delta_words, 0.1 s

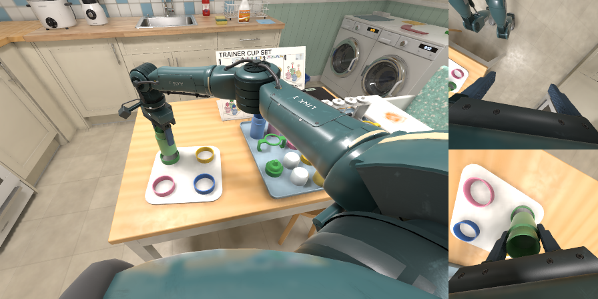R -204 413 471, 0 100 0, -73 0 68, 57. L -429 151 -73, 0 100 0, -85 0 -53, 110. Base. Head -32 45. Camera 523, 0 71 71, 100 0 0

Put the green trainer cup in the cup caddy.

R left 2 down 15 near 2 tipaway 0 close 9 L right 0 B500500500
